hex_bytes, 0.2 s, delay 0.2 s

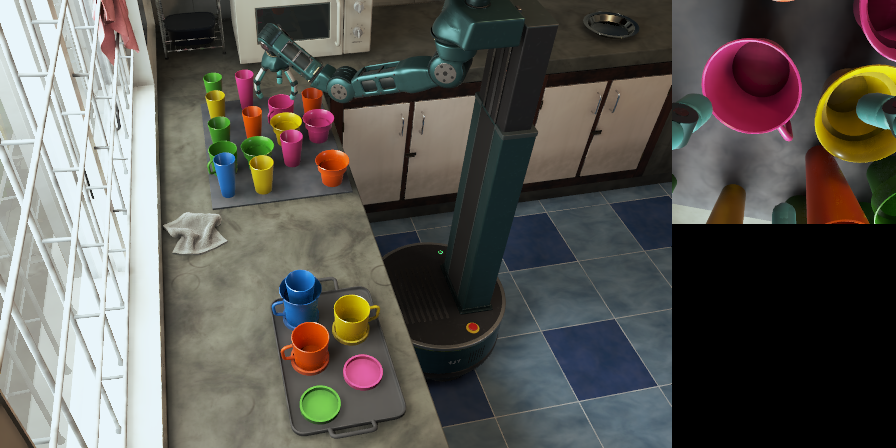R -178 1211 1904, 0 100 0, -6 0 -100, 104, tips 0 -60 152, 52 30 152, -52 30 152. Base. Camera 1375, 1 69 72, 100 -1 0

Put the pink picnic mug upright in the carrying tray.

80A7BF83C7FF7F681C4BB800800800800800800800800800800800800
